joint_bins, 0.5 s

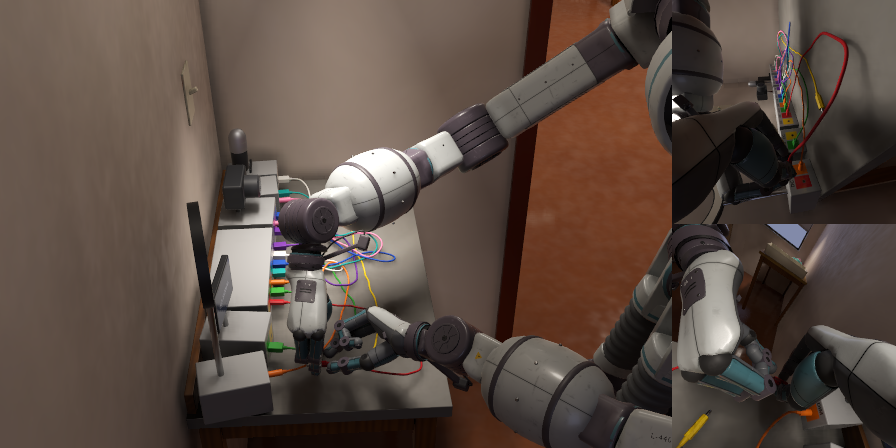R joints 57 1 -64 70 68 -63 -42, 610 294 82, -1 5 -100, -6 100 5, 0, tips 21 44 153, 25 71 155, 9 55 79. L joints 0 51 -24 117 -8 -19 -14, 575 284 87, 83 26 -49, -36 93 -11, 3, tips 21 -41 153, 24 -76 155, 9 -54 93. Torso joints 563. Base. Camera 327 1274 1084, 19 -80 -57, -98 -21 -4

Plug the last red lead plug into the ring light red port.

128 128 128 129 128 128 128 0 128 128 128 128 128 128 128 128 128 181 175 65 120 182 153 124 7 128 128 128 128 128 128 128 128 128 128 128 128 128
